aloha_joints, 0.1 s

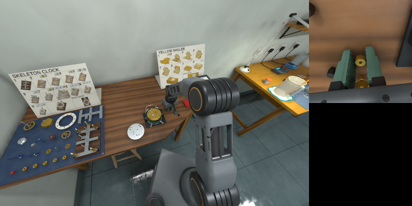R joints -28 34 104 0 42 -13, 463 216 13, 0 0 -100, -66 75 0, 20. Torso joints 472. Base. Head 17 52. Camera 12 189 643, 59 18 -79, 29 -96 0
[-0.493, 0.589, 1.816, -0.001, 0.732, -0.232, 0.21, 0.472, 0.000, 0.000, 0.000, 0.298, 0.909]

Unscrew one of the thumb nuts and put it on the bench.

[-0.491, 0.587, 1.816, 0.005, 0.733, -0.235, 0.31, 0.472, 0.000, 0.000, 0.000, 0.297, 0.909]
